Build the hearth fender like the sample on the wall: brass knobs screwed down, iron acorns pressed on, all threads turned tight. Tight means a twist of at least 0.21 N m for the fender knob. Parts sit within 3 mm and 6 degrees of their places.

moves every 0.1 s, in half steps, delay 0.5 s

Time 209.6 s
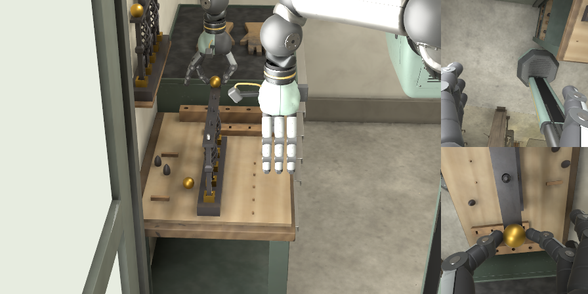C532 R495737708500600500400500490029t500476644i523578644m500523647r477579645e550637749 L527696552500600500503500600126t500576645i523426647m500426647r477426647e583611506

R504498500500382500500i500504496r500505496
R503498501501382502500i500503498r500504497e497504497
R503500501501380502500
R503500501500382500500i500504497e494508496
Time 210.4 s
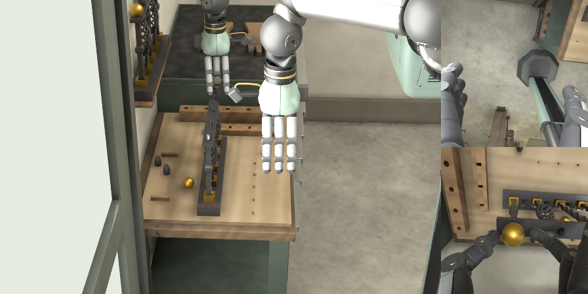C532 R495737708500600500529500404038t500471645i523598634m500527647r477603629e550632747 L527696552500600500503500600126t500576645i523426647m500426647r477426647e583611506

R503498501500384500500e496502495
R500498500500382500500i500501499
R503500501500382500500e496500495
R501498502501382502500e497504497
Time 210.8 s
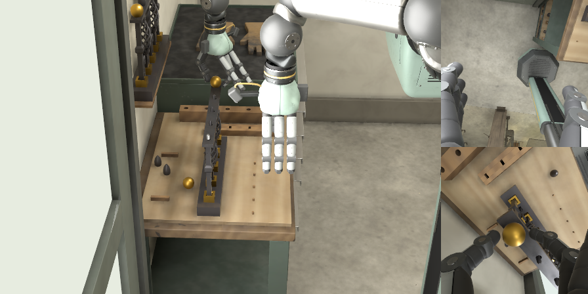C532 R495737708500600500592500461038t500471645i523599633m500527647r477603629e550633747 L527696552500600500503500600126t500576645i523426647m500426647r477426647e583611506

R503498501501384502500e497506499
R503498501500382500500e497504497
R503498501500380500500
R503498501500380500500e497502497
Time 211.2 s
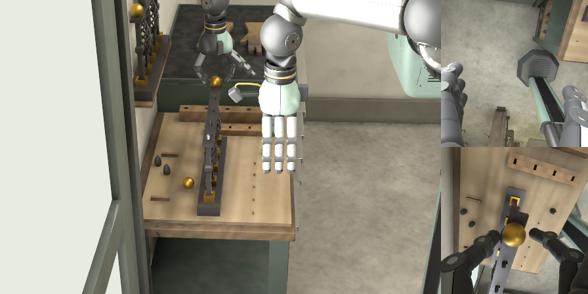C532 R495737709500600500589500546038t500471645i523603629m500527647r477603629e550632747 L527696552500600500503500600126t500576645i523426647m500426647r477426647e583611506

R502498499500382500500
R503500501500390500500
R501498502500432500500
R503498501500476500500
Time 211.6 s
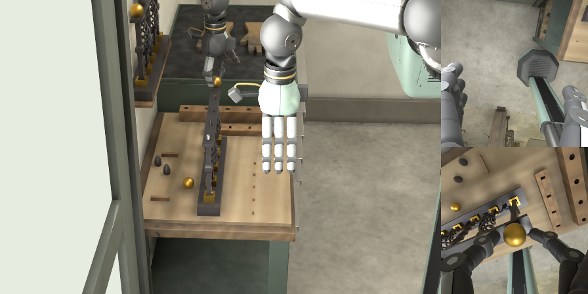C532 R495737709500600500532500595038t500471645i523603629m500527647r477603629e550633747 L527696552500600500503500600126t500576645i523426647m500426647r477426647e583611506

hold
hold
R503498501500504500500t500502500m500498500
R502498499500506500500t500506500m500495500
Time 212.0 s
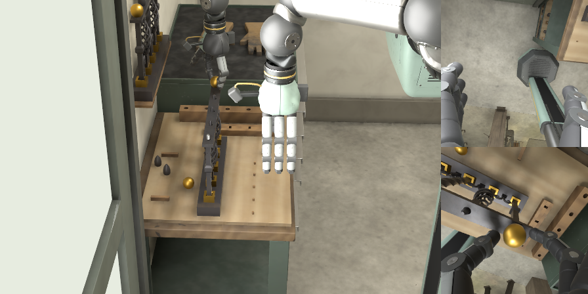C532 R495737709500600500448500586038t500471645i523603629m500527647r477603629e550631746 L527696552500600500503500600126t500576645i523426647m500426647r477426647e583610506

R502498499500506500500m500495500
R503500501500506500500t500506500m500495500
R503500501500506500500t500506500m500495500
R503500501500514500500t500502500m500499500
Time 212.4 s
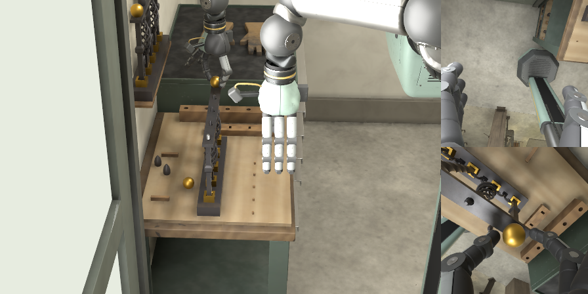C532 R495737709500600500439500580038t500471645i523603629m500527647r477603629e550631746 L527696552500600500503500600126t500576645i523426647m500426647r477426647e583610506

R503500501498552501500t500512495i500497502m500482493r500498501
R503500501498592501500t500523490i500494505m500466483r500495504
R503500501500612500500t500530484i500494505m500457473r500493506
R503498501500616500500t500529485i500494505m500458475r500494505
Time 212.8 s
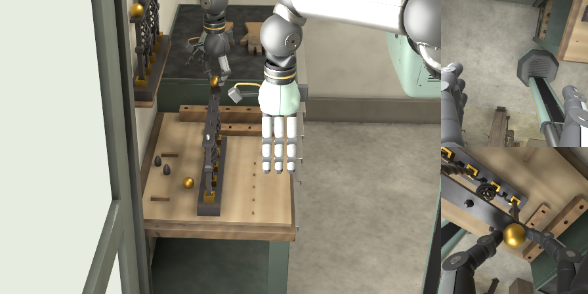C532 R495737709500600500443500582029t500476645i523603629m500523647r477603629e550631746 L527696552500600500503500600126t500576645i523426647m500426647r477426647e583610506

R504498500500618500500t500529485i500494505m500457475r500495503
R504498500500618500500i500493505r500496503e498512501
R504498498500616500500i500493504r500497502
R504498498500616500500i500493504r500495503e497504497
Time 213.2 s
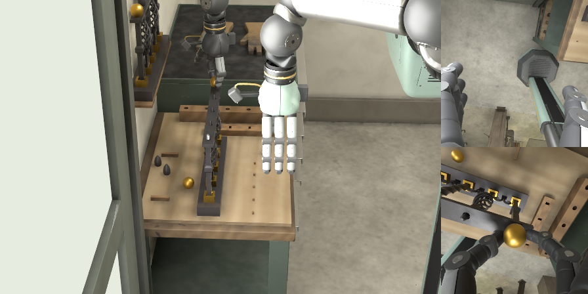C532 R495738709500600500477500597023t500479645i523600631m500520646r477598633e550634748 L527696552500600500503500600126t500576645i523426647m500426647r477426647e583610506

R502498499500618500500i500493504r500497502
R502498499500616500500i500493504r500497502e497504497
R502498499500616500500e494494492
R502498499500618500500i500495502
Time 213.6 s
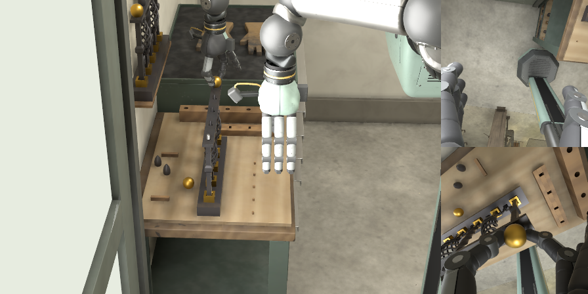C532 R495738709500600500561500580022t500480644i523593637m500520646r477591639e551638749 L527696552500600500503500600126t500576645i523426647m500426647r477426647e583611506

R502498499498618501500e496502495
R502498499498616501500i500497501e498496496
R502498499499616498500
R502498499499620498500e496500495
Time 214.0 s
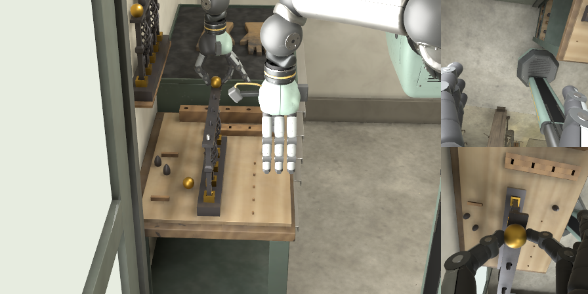C532 R495738709500600500600500505022t500480644i523584642m500520646r477588641e550639750 L527696552500600500503500600126t500576645i523426647m500426647r477426647e583611506

R502498499500620500500e496498495
R502498499500616500500
R503498501498616501500e500500500
R503498501498618501500
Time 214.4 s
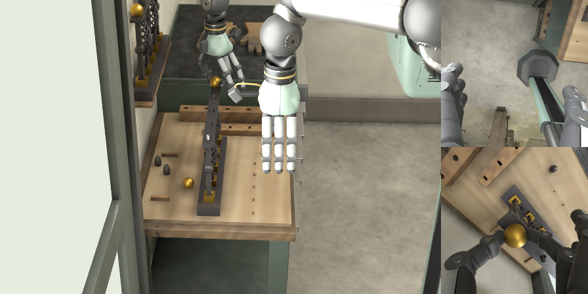C532 R495738709500600500568501427022t500480644i523579645m500520646r477586642e550638749 L527696552500600500503500600126t500576645i523426647m500426647r477426647e583611506

R503498501500618500500e495498493
R503498501500618500500e494496492
R503498501500616500500
R503498501500616500500e496500495
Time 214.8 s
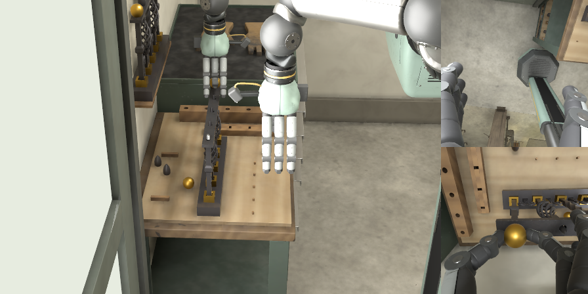C532 R495738708500600500476500403022t500480644i523578645m500520646r477586642e550639749 L527696552500600500503500600126t500576645i523426647m500426647r477426647e583611506

R503498501498616501500e498494496
R503498501498610501500
R503498503500570500500
R503498501500526500500
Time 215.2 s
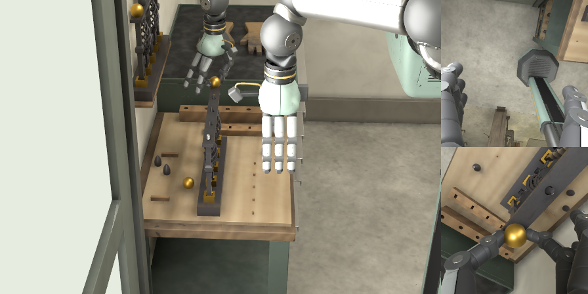C532 R495738708500600501410500457022t500480644i523578645m500520646r477586642e550640749 L527696552500600500503500600126t500576645i523426647m500426647r477426647e583611506

hold
hold
R503498501500500500500
Rt500515494m500476490
